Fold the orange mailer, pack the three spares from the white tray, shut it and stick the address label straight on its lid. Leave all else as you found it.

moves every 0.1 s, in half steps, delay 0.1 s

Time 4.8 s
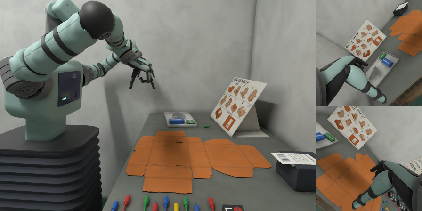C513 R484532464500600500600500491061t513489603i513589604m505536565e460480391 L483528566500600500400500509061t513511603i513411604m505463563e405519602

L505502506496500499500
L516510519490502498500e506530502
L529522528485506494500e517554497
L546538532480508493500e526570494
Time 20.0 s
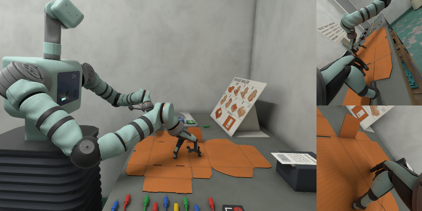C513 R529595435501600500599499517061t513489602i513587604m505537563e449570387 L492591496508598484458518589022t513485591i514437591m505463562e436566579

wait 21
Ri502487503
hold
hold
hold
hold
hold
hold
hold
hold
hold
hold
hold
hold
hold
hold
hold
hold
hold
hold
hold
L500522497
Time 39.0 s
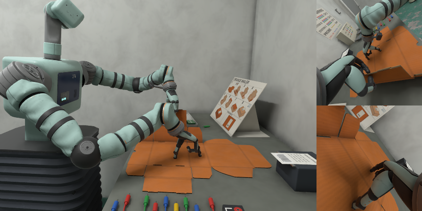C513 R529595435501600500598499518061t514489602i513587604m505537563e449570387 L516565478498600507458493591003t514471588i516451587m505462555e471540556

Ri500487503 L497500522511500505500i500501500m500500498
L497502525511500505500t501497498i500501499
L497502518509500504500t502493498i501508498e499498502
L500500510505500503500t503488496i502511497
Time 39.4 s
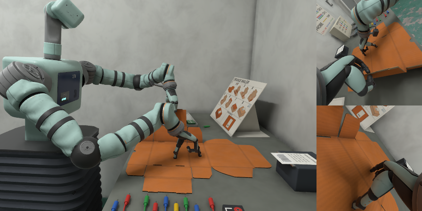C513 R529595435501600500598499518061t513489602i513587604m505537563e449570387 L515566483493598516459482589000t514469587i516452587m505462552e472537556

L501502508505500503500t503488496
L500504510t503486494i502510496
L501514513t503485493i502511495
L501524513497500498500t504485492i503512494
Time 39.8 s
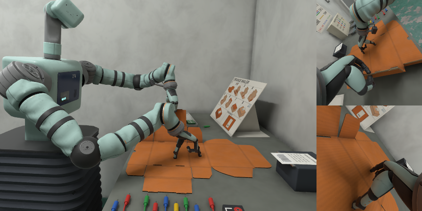C513 R529595435501600500598499518061t513489602i513587604m505537563e449570387 L515566485492598518459480589000t513468589i516453589m505462552e472536557

L500530510489498495500i502512494
L502532504483498493500t504487492i502511494
L503528492484500491500t504489494i502509495
L502522480487500494500t503492496i501506496
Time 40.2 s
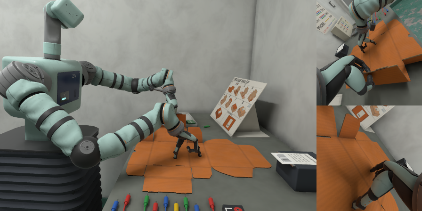C513 R529595435501600500598499518061t513489602i513587604m505537563e449570387 L515573486497600508458491590000t512468589i516454590m505462552e468544561

L505518472492500497500t501497499i500502499
L509514470495500497500t500501500i500500499
L509514470493498495500i500499499
L508518471492498497500i500500499
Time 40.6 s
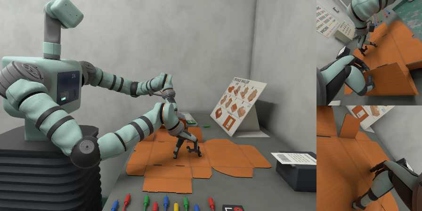C513 R529595435501600500598499518061t513489602i513587604m505537563e449569387 L516575481499600504458496591000t512470589i516452591m505462552e468547559

L504520473491500496500t500500501i500500499
L504522476489500495500t501502501i500499499
L507526480489500495500t501508503i499492498m500501504
L509530484489498495500t502505504i499497498m500501505
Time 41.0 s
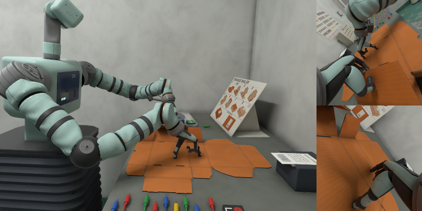C513 R529595435501600500598499518060t513489602i513587604m505537563e449569387 L516581475502600497458504591004t513472586i516448593m505462553e466553556

L509536491487498494500t501511506i498492497m500500505
L506534499485500494500t502509504m500500505
L504492505486500492500t501513503i499492498m500500505
L502446514489498495500t501509501i499497501m500501504
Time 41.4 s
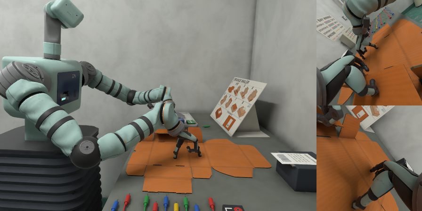C513 R529595435501600500598499518061t514489602i513587604m505537563e449570387 L517584475507599487458515590019t514483591i514439590m505463560e462559557

L505428531t500509499i499497501
L508426545
L506428551t500501499e499462533
L504432549t499496500
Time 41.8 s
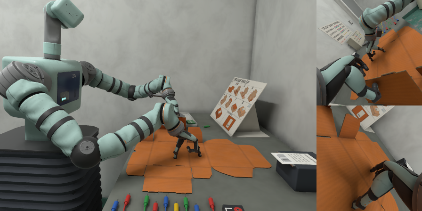C513 R529595435501600500598499518061t514489602i513587604m505537563e449570387 L518570482508599485458517589028t514491591i514437591m505464562e463553563

L504458529t499494500
L503486510
hold
hold
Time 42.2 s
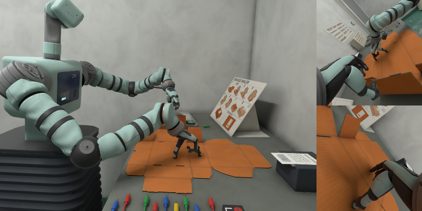C513 R529595435501600500598499518061t513489602i513587604m505537563e449569387 L519563488508599485458517589022t513485591i514437591m505464562e462547567

hold
hold
L502502497
hold
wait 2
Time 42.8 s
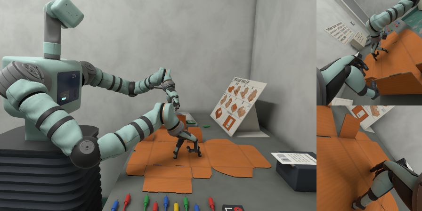C513 R529595435501600500598499518061t514489602i513587605m505537563e449569387 L519563488508599485458517589022t513485591i514437591m505464562e462548567

hold
hold
hold
hold
hold
hold
hold
hold
hold
hold
hold
hold
hold
hold
hold
hold
hold
hold
hold
hold
hold
hold
hold
hold
hold
hold
hold
hold
hold
hold
hold
hold
hold
hold
hold
hold
hold
hold
hold
Ri501487503
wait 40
R497496490 L492500470508498503500t500502500i500498501
R498474482499500502500t503509502i501483503 L484500442513494506500t500504500i500496501
R500466476501494498500t499503502i500489502 L480498435514490508500t499505500i499495500
R498470472502488497500t497501502i499502500 L476498437514492508500t500503500i500497500
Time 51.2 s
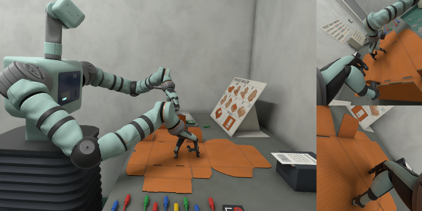C513 R530593433500600500598500518050t516494603i514576607m505537563e449569386 L518564482505599490456512589025t513486591i513435592m505464562e466546563

R499482470502484497500t497498501i499511499 L477502445513494506500t499505502i499496502
R505494469502480497500t498502500i499508498 L483508451509496504500t500502500i500498500
R507500469502480497500 L490516459t500505504i500495504
R507500469503480495500t499502500i500503499 L495522465502498501500
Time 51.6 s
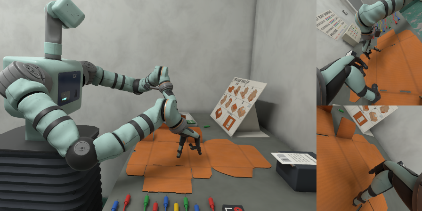C513 R530590427503600502596497529052t513494605i513580607m505537563e448567380 L513565470501600499451501587032t513491592i513430593m505464562e472542554

R506500470503478495500t500503498i500502498 L495524469t500505506i500494507
R505500469502478497500t500504496 L495524469t500502502i500499502
R505500469502480497500t500505494i500501498 L495526469t500505506i500495506
R506500467503480495500t500504494i500497494 L495528472t500503503i500498502
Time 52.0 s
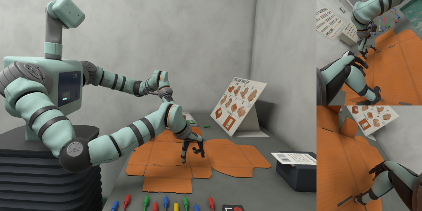C513 R532590420505600504589493545047t513499603i513580606m505537562e446566375 L513571462500600500450500587040t513496597i513424599m505464562e473545548

R506500470503480495500t500504494i500496494 L496538478t500505506i500495506
R506500470502480497500t500505493i500496494 L497554483i500498503
R506500470502480497500i500497494 L497572493e480550486
R506498470503478495500t500504495i500496494 L497582498t500501501
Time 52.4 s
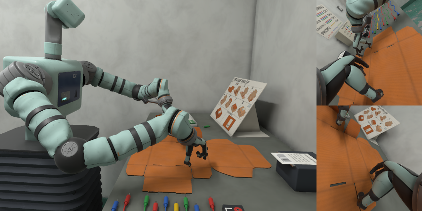C513 R534591413507599507581490558039t513505596i513575599m505537562e445564371 L512580457500600500450500587048t513501603i512419604m505464562e472550543

R506498470503478495500t500503497i500496494 L497564500
R506498470501480496500t500505498i500495496 L496538502
R506500470501480496500i500495498 L497524500
R505500469502480497500t500502500i500498500 L499518502
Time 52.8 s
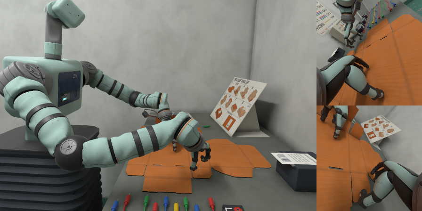C513 R536591405509599511569485571030t513511591i513569592m505537562e447561370 L512595456500600500450500587049t513503604i513419604m505464562e468559542

R506500470502480497500t500510498i501489497m501500498 L498518503
R510502472502480497500t500503500i500496500m501500500
R507502483501488498500t500508498i501492497m500500499 Lt501499500
Rt500497501i499502501m500500501
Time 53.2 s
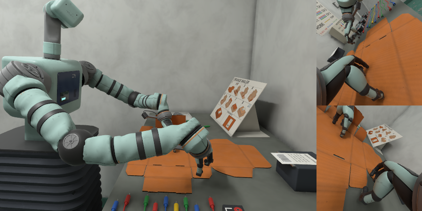C513 R538591399510598515557482580020t513517590i514562591m506537562e450558372 L512595456500600500450500587049t512503604i512420604m505464562e468559541

Rt500501500i500497499m499500500 Lt501498500i501499501
Rt500497501i499503501m500500501
hold
Li501500500
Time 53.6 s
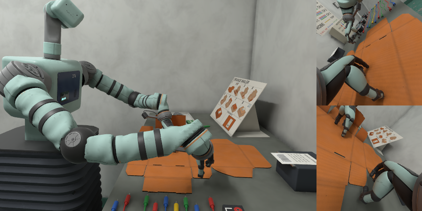C513 R538591399510598515557482580020t513517590i514561591m505537562e450558372 L512595456501600500450500587049t512502603i512419605m505464562e468559541

R503500500 Li502500500
R504500501 Lt502498501
hold
hold
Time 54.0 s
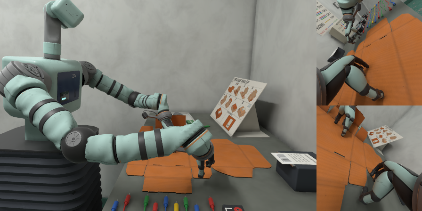C513 R538592399510598515557482580022t513516591i514563591m505537563e451557372 L512595456501600500450500587049t513503604i513419605m505464562e468559541

hold
R499522502
R499542502 Lt501497500
R500532503
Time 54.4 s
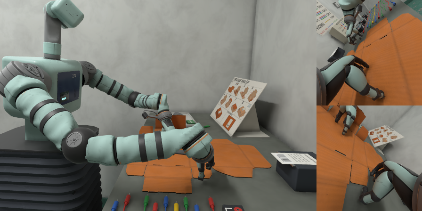C513 R538595399510598515557482580022t513516591i514563591m505537563e451558373 L512595456501600500450500587049t513503604i513419605m505464562e468559541

R501514506 Li501500500
R500506510
R502504518
R502504521t502499501
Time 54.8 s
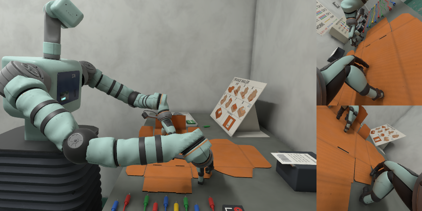C513 R538598401510598514557482580022t512516590i514563591m505537563e451559375 L512595456500600500450500587049t513502604i513419604m505464562e468559541

R502500521
R501484516
R502464514 Li501501501
R502454518t505502499
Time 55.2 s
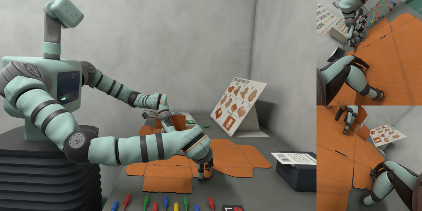C513 R539594403510598514557482580025t511513592i514563591m505537563e451559375 L512595456501600500450500587049t513503604i513419604m505464562e468559542

R500454527
R502458536t506504498
R503464541500500500500 Lt502496500
R504474547t507505499
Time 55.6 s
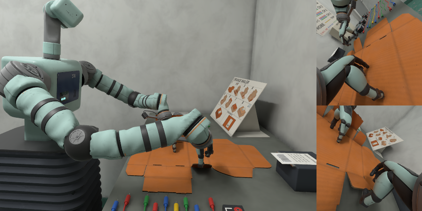C513 R539584408510598514557483581024t511514590i514563591m505537563e453556374 L512595456501600500450500587049t512503604i512420605m505464562e468559542

R505484552 Lt502496500i502500500
R504498554t507504500 Lt501496500
R505512555
R506524558
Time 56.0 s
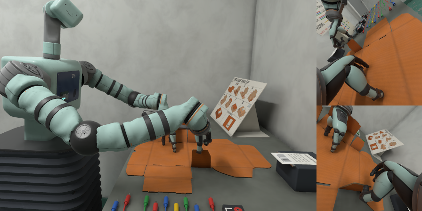C513 R540581419510599514556483581015t516522588i514563591m505537563e456555378 L512595456500600500450500587048t513501604i513418604m505464562e468559541

R505532559t503495502 Lt500497500
R504528557t500495502 Li502503501
R503530551t498496501 Lt499496500i501503500
R503540544t497497501
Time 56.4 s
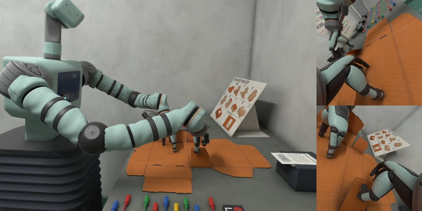C513 R541587430510599514557483581021t518517590i514563591m505537563e456558384 L512595456500600500450500587048t513502604i513418604m505464562e468559541

R501542533t497498501 Lt498495500
R499506504t497499500 Li501503501
R498466474 Lt498494500
R498454454t498500500 Li501504501
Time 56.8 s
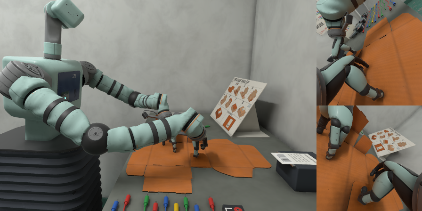C513 R541590433510598514557483580023t514514591i514563591m505537563e456559386 L512595456500600501450500586048t513502604i513418604m505464562e468559541

R496458446 Lt499494500
R496462443t499501500 Lt499493500
R489468446t500501500 Li501505501
R453482460 Lt499492500
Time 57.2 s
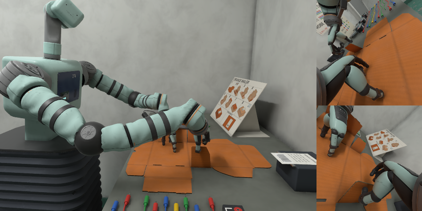C513 R540582422510598514557482580023t513515591i514563591m505537563e456557380 L512595456500600501450500586048t513502604i513418604m505464562e468559541

R413496474
R396504478 Lt499491500
R396508478e421538442
R398516475 Lt500490500i501506502
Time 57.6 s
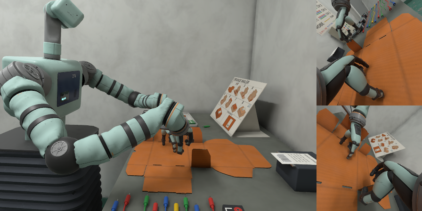C513 R521581416511598514557482580022t513515591i514563591m505537563e443562367 L512595456500600501450499587048t513501604i513418604m505464562e468559541

R400522472
R402526466 Lt500490500i501507502
R404530462 Lt500490500
R405534461e401516467
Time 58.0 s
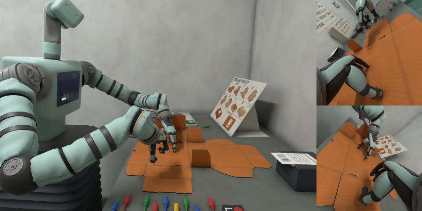C513 R499586409511598514557482580022t513515591i514563591m505537563e423568355 L512595456500600500450500587045t512499604i513419605m505464562e468559541

R413532464e402514476
R446520479
Li501506500
R500500500
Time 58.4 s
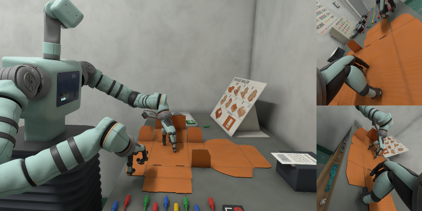C513 R484592403511598514557482580022t513515591i514563591m505537563e405571350 L512595456500600500450500587044t511497604i512419605m505464562e468559541

hold
R500502500
R499522502
R500540503
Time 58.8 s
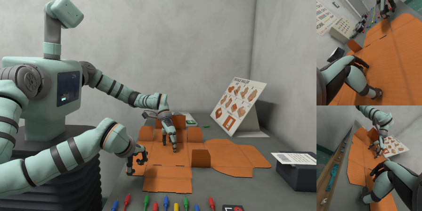C513 R484593403510598514557482581022t513515591i514563591m505537563e404571350 L512595456500600501450500587044t511498603i512419604m505464562e468559541

R501532506
R501514506 Li502506501
R502504511 Lt502493501
R503504519
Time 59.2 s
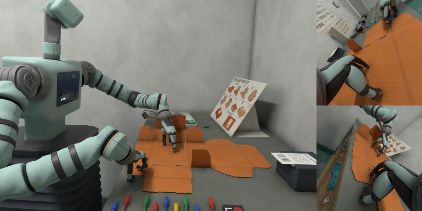C513 R484598404510598514557483581022t512515590i514563591m505537563e403573352 L512595456500600501450500587044t511498603i513420604m505464562e468559541

R504504522
R502500521t502500501
R500484517 Lt502494501i501504501
R501464516e511494498
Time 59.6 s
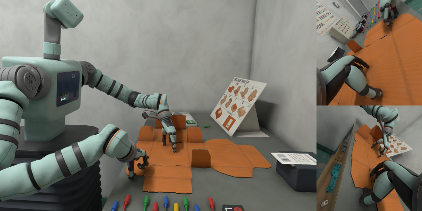C513 R485597407510599514557483581024t511513592i514563591m505537563e405574352 L512595456500600500450500587044t511499604i513421604m505464562e468559541

R501454520t505503499
R500454527 Li501502501
R502458536t506505498 Li501501501
R503464541
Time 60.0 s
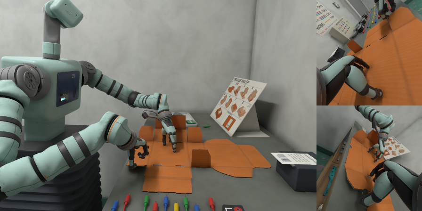C513 R485588410510599514557483581025t510512591i514563591m505537563e408571351 L512595456501600500450500587044t511499604i513422605m505464562e468559541

R504474547t507506498
R505484552t508506498 Li501500501
R505498555t508506499
R505512555t507503500e521528532 L500520503i501500500
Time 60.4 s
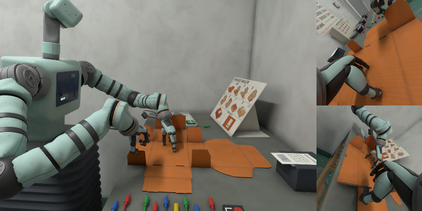C513 R486581419510599514556483581019t513518588i514563591m505537563e416568352 L512595456501600500450500587043t511497604i513421605m505464562e468559541

R505522559t505499502e519534540
R506526561t502494503e516534543 Lt502496501
R506522558t499495502
R504530554t498496502
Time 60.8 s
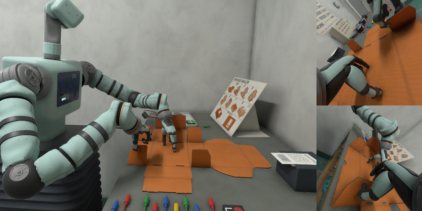C513 R487586433510599514557483581020t519518590i514563591m505537563e423575362 L512595456500600500450500587043t512498604i513421605m505464562e468559541

R503540544t497497501 Li500499499
R503542531t496498501
R500506503
R497464476t497499500 Li500499500
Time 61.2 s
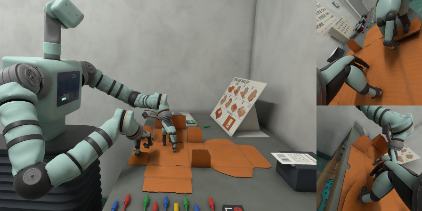C513 R487593440510598514557483581023t515515591i514563591m505537563e422579367 L512595456500600501450499587043t511498604i513420604m505464562e468559541

R495454458e500474466 Lt501495500
R498460447e489474463
R497462444t500501499e487472459 Lt501496500i500498500
R496466446500498500500t500500499i500502500 Lt501496501
